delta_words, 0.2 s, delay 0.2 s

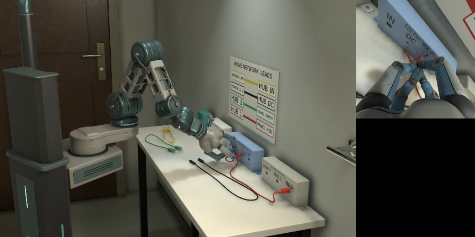R 206 618 1630, 73 64 24, 30 1 -95, 1, tips 0 -9 158, 22 0 158, 0 11 157, 12 0 137. Base. Camera 666, 0 28 96, 100 0 0

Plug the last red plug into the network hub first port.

R right 9 up 1 away 3 close 1t500521485m500478486r500500500 B500500500
